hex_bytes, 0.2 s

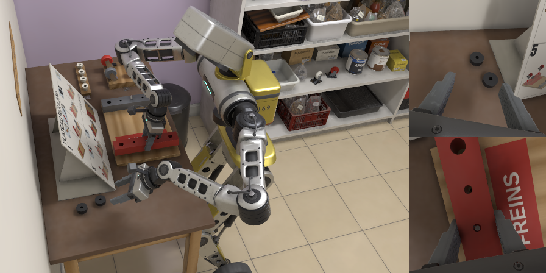R -112 1296 1284, -23 97 -8, -31 0 95, 44. L -179 1230 989, -79 61 6, 7 0 100, 62. Base. Camera 2169, 6 70 72, 100 -8 0

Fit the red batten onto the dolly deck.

7DA7FF892800800800B0180080080080080080070B800800800
